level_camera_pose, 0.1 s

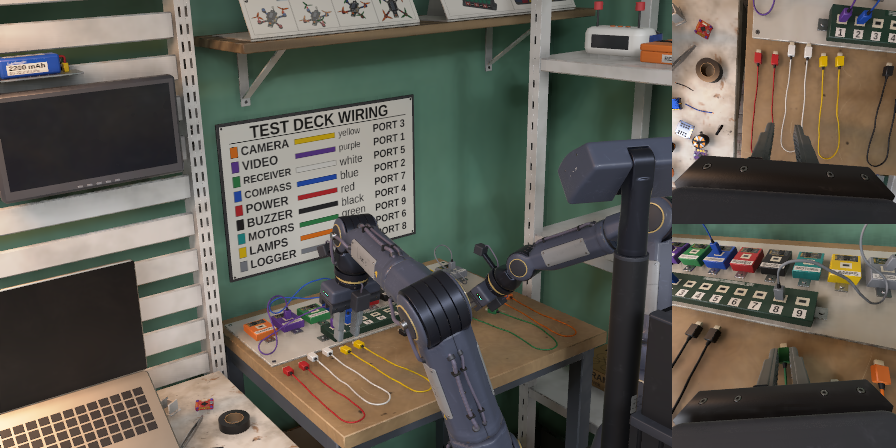R 265 803 1723, -56 70 45, 63 0 78, 15. L -10 692 1407, -11 98 18, 85 0 53, 27. Base. Camera 821, -1 32 95, 100 5 0
R566701681444570545563500578015 L497673602489598518585500553027 B500500500

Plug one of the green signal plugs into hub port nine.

R566699681444570545563500578000
